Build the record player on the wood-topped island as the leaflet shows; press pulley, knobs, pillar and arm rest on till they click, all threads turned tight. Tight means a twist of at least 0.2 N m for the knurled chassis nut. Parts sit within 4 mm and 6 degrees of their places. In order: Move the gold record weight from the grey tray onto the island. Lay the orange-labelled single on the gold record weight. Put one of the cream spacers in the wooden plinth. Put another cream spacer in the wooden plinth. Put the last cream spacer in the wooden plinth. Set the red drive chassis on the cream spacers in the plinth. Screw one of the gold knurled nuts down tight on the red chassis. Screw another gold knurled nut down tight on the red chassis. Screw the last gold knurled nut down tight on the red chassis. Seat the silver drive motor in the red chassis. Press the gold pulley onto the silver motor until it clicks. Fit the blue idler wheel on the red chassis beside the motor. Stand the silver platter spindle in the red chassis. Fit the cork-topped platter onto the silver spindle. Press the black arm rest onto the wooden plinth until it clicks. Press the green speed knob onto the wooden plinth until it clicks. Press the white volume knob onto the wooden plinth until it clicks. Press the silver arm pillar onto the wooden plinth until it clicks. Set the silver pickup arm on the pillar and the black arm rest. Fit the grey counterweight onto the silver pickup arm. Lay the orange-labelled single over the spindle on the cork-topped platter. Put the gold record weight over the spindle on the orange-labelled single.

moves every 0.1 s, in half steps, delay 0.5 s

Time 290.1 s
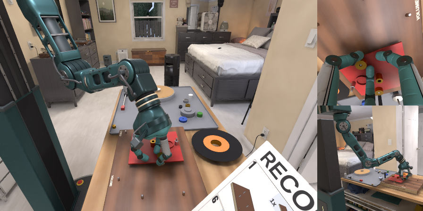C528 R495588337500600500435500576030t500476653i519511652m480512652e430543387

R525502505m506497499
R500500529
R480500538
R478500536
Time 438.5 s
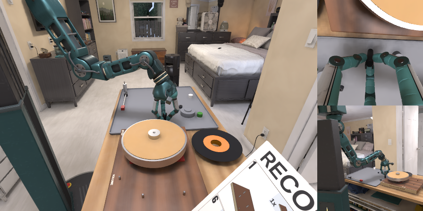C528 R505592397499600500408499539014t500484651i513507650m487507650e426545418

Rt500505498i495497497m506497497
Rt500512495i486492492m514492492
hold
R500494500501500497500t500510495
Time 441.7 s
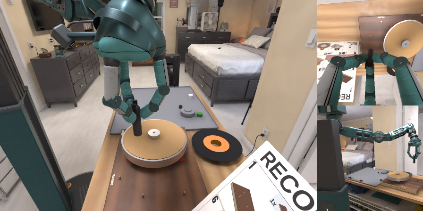C528 R489536311500600500549500587011t500485651i512507650m489506650e451491370

R500526500e500528500
R500540500e500540500
R500548500e500546500
R500552500e498548501
R500550500e500546500
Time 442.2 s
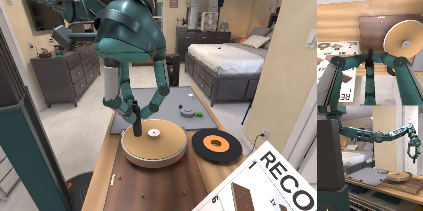C528 R489536311500600500549500587011t500485651i512507650m489506650e451492370

R500546500e500544500
R500544500e500544500
R500542500e500544500
R500542500e500546500
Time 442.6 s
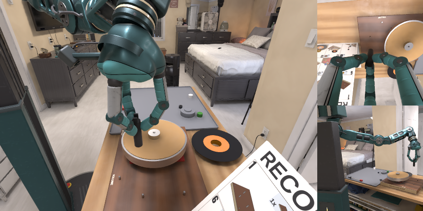C528 R489544311500600500549500587011t500485651i512507650m489506650e450499370

R500544500e500546500
R500546500e500546500
R500546500e500546500
R500546500e500548500
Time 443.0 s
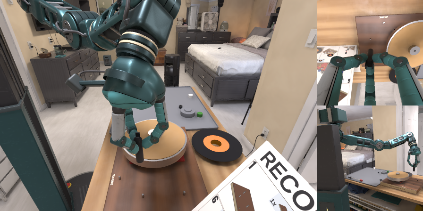C528 R489553311500600500549500587011t500485651i512507650m489506650e450509370

R498546501e500548500
R498544501e500544500
R500534500e500538500
R500522500e502530499
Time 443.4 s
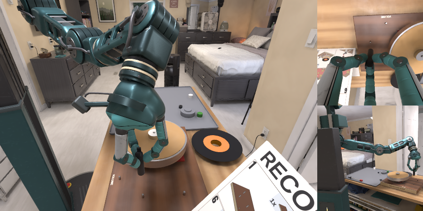C528 R489563311500600500549500587011t500485651i512507650m489506650e450518370

hold
hold
hold
hold
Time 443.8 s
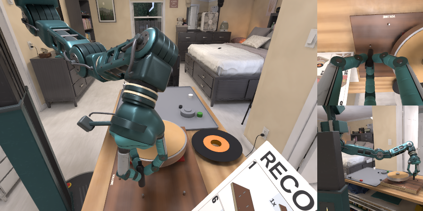C528 R489572311500600500549500587011t500485651i512507650m489506650e450528370

hold
hold
R501506502498498501500
R499510503496498501500
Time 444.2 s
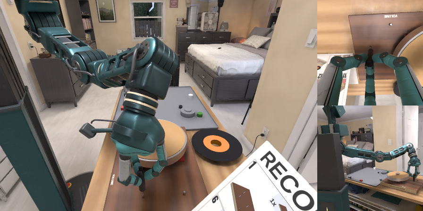C528 R489575311500600500549500587011t500485651i512507650m489506650e451532370

R499512503496498501500
R499512503497498502500
R499512503497496502500
R499514503
R501512502496498501500
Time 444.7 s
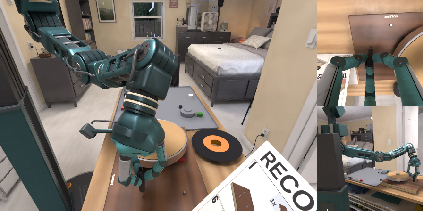C528 R489576311500600500548501588011t500485651i512507650m489506650e451532370

R501512502
R501512502
R500512500t500511494i489493494
R500512500500498500500
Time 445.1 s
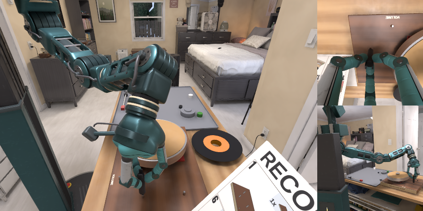C528 R489579311499600497546503589011t500485651i512507650m489506650e450536372

R498514501
R498512501
R500512500
R500512500
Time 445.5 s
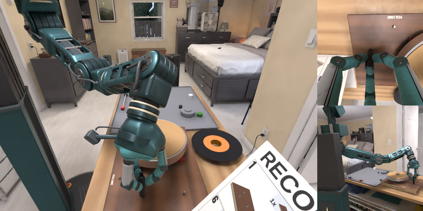C528 R490581311498600495546505589011t500485651i512507650m489506650e450538373

R500516500
R500522500
R500526500
R502502499500500500500
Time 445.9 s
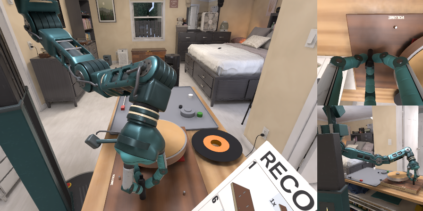C528 R489583311499600495545505589011t500486651i512507650m489506650e450539373

R500500500501500502500
Rt500510496i488493494
hold
R500502500
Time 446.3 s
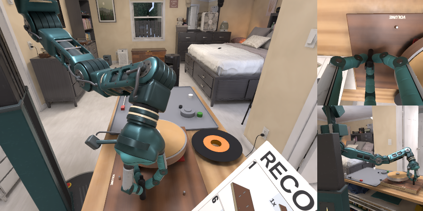C528 R489584311499600494545506589010t500486650i512507650m489506650e450539373

hold
R500502500
R498498501
R498494501
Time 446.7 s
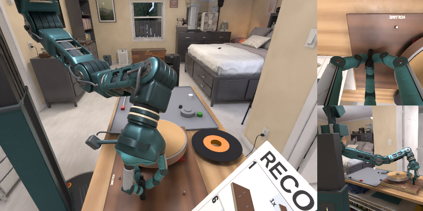C528 R490584311498600495545505589011t500485651i512507650m489506650e450539373

R500492500
hold
hold
R498498501500500500500
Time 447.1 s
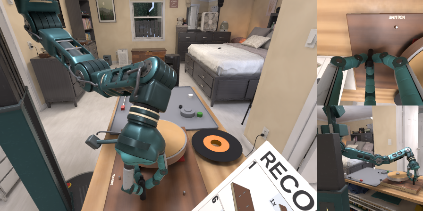C528 R490584311498600495545506589011t500485651i512507650m489506650e450539373

hold
hold
hold
hold
hold
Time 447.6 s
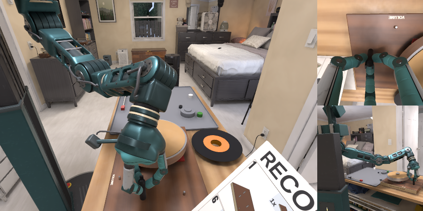C528 R490583311498600495545505589011t500485651i512507651m489506651e450539373

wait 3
R498496501500502500500t500505498i494497497m506497497
R498494501t500499500i500500501m500500501
Ri501501500m499500500
R499490503t500499500i501501500m499501500
R499470503499498498500t500498500i502501499m499501499
R502446503t500497499i503502499m498501499
R506438513500494500500t500492499i507504500m492504500
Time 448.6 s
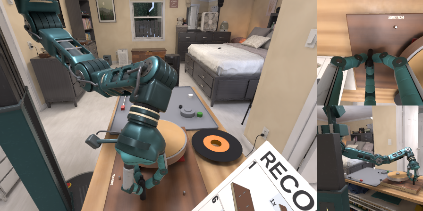C528 R489583311498600495545505589012t500485652i512507651m489507651e450539373

R513446527503488501500t500492500i507504501m492505501
R527468551503476501500t500495501
R541484576502466499500i504502501m496502501
R552498600503456501500
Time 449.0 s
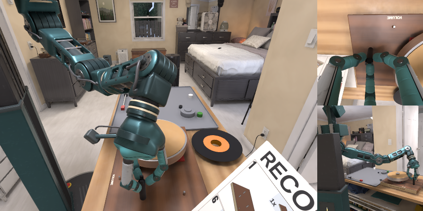C528 R489579312499600495545505589017t500482652i514508651m487508651e450539373

R560502611503450501500
R562506617503448501500
R562506617504448499500
R562510617506446501500
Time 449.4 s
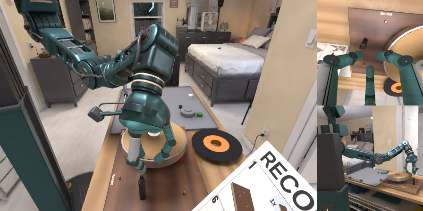C528 R492570317499600495537504593032t500474652i520512651m480512652e452538375

R564512616504446502500
R563516615503448501500
R563518615503448501500
R561524616502448499500
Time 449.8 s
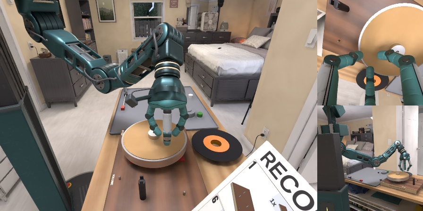C528 R505570338501600497504503600035t500474652i522513652m478513652e456546387

R561530616502448499500
R561534613502448499500
R560534611500450500500
R560534611500450500500
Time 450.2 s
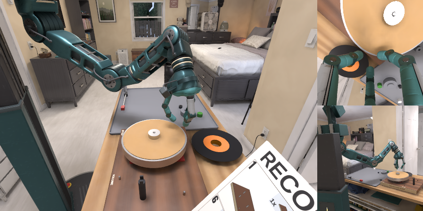C528 R520573365500600499462501593035t500474652i522513652m478513652e460550400

R560534611502450499500
R556534602501454497500
R547532589501460497500
R535532563501470497500
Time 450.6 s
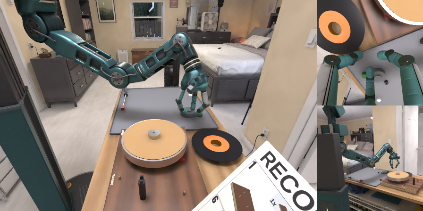C528 R533579389500600500431500572035t500474652i522513652m478513652e462551411

R522530540502482499500
R511520517502492499500
R503506505
hold
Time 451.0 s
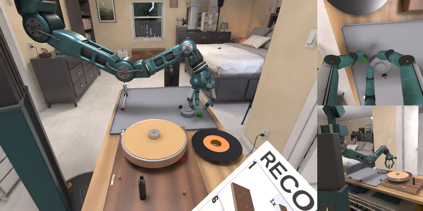C528 R545586410500600499411500545035t500475652i522513652m478513652e465548421

hold
R499518498
R498534497t500503499i496498499m504498499
R498542497t500501500i499500500m501500500
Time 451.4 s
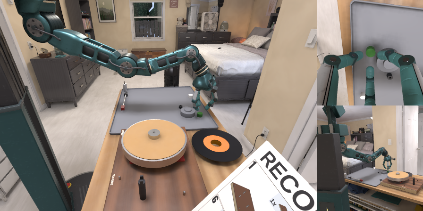C528 R549591418500600500406500534035t500475652i522513652m478513652e467545425

R499534498t500503499i497498499m504498499
R500524500t500499501i501501501m499501501
R500512500
R501504502
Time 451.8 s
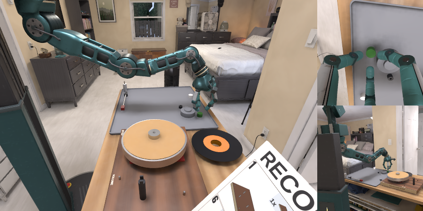C528 R549592418500600500406500534035t500475652i522513652m478513652e467546425

hold
hold
hold
Rt500506500i496497500m505497500
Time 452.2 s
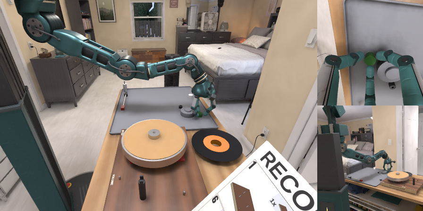C528 R549600418500600500406500534031t500476652i521512652m480512652e466548425

hold
Rt500506500i495497500m505497500
Rt500506500i495497500m505497500
Rt500503499i497498499m504498499
Rt500507496i491495495m510494495
Rt500511494i485491491m516491491
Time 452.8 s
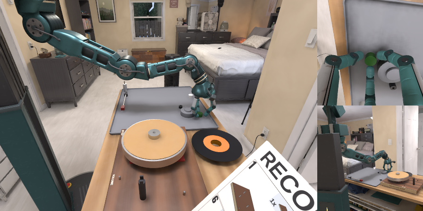C528 R549600418500600500406500534032t500476653i521512653m479512653e466547425

Rt500513493i483490490m517490489
R500498500m516491490
R500494500t500512494i484491491
R500492500
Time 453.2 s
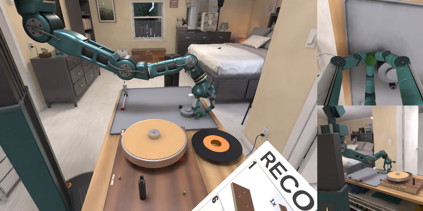C528 R549600418500600500406500534023t500482654i518510654m483510654e466547425

hold
hold
hold
R500496500
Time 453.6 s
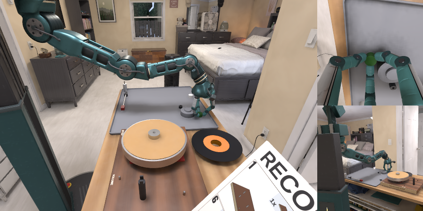C528 R549600418500600500406500534020t500483652i517510652m484509652e466547425

R500486500e499488498
R500470500e499472498
R500456500e499460498
R499448498e500458500
R500452500e500460500
R500460500e500462500
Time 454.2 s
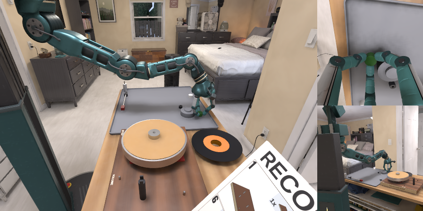C528 R549599418500600500406500534020t500483652i517510652m484509652e466547425

R498464501e500462500
R500460500e499460498
R500462500e499462498
R500462500e499464498
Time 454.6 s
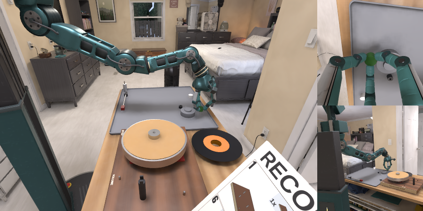C528 R549591418500600500406500534020t500483652i517510652m484509652e466540425

R498466501e497464499
R500462500e497460499
R500460500e499458498
R500462500e499460498
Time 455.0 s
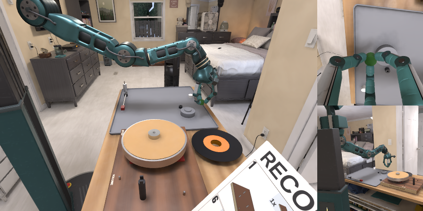C528 R549583418500600500406500534020t500483652i517510652m484509652e466532425

R500472500e497462499
Re497476499
R500496500
hold
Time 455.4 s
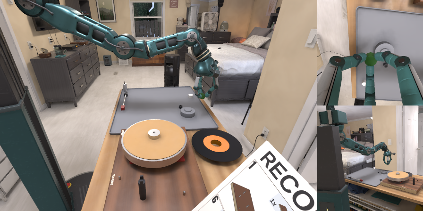C528 R549575418500600500406500534020t500483652i517510652m484509652e466525425

hold
hold
R477498487500510500500
R449496471500524500500
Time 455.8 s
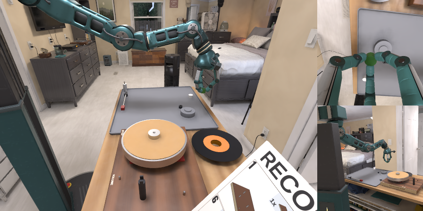C528 R549569418500600500406500534020t500483652i517510652m484509652e466517425

R421498457500538500500
R404496447500548500500
R392496440501554502500
R388496438501556502500
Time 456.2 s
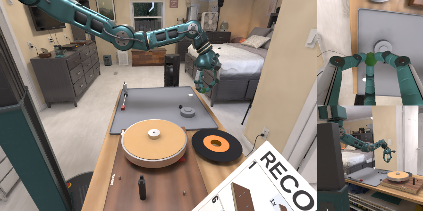C528 R549569418500600500406500534020t500483652i517510652m484509652e466517425

R388498438501556502500
R388500438499556503500
R388506438499556503500m516492492
R389514439499554503500
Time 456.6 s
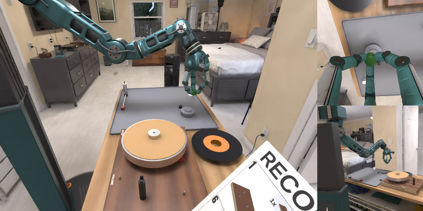C528 R535568410501600500417501555020t500483652i517510652m484509652e456532423

R388520438501554502500
R389520439500554500500
R392520440499554498500
R400522444498550497500
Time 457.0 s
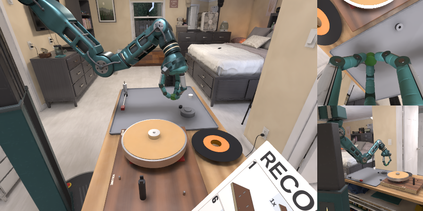C528 R515568399502600501440501580020t500483652i517510652m484509652e444543419

R419528455499542498500
R440534468499530503500
R465538480502518506500
R483540490503508508500
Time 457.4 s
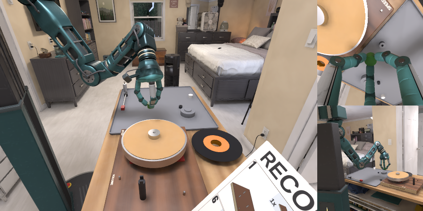C528 R492571387502600500475500597020t500483652i517510652m484509652e432552416

R495528496
R499510498501500504500
hold
R500498500500500500500i483490490m516492491
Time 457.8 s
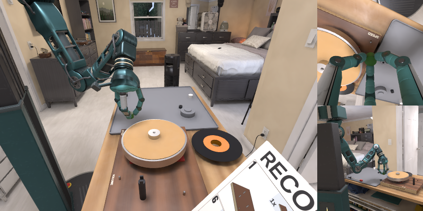C528 R472576376504600499509501600020t500483652i517510652m484509652e421557414

Rm516492491
R500504500t500511495m516492492
R501510502m516492492
R501512502m516492492
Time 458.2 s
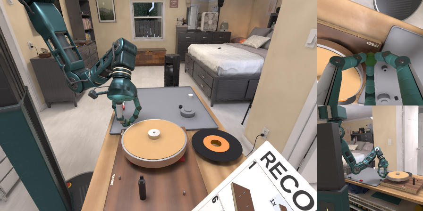C528 R470582375501600500513500599020t500483652i517510652m484509652e419557414

R502512499m516492492
R502512499m516492492
R500512500m516492491
R500512500m516492491
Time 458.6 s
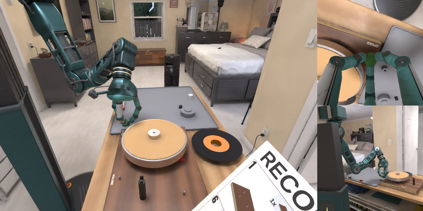C528 R470582375500600500513500599020t500483652i516510652m484509652e419557414

R500512500m516492491
R500512500m516492492
R500512500m516492492
R500512500m516492492
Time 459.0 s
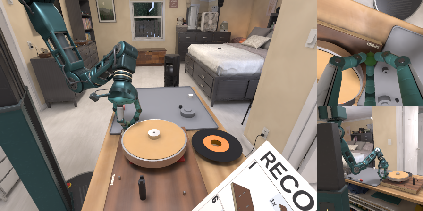C528 R470585375500600500513500599020t500483652i516509652m484509652e418558415

R500510500m516492492
R500510500m516492491
R500512500m516492491
R500512500i484491491m516492491
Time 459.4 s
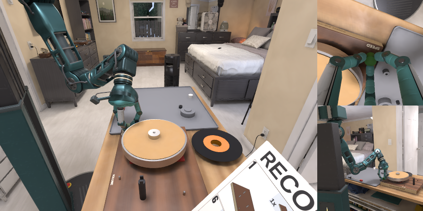C528 R470587375500600500513500599020t500483652i516509652m484509652e417558415

R500512500m516492492
R500512500m516492492
R500516500m516492492
R500520500m516492492
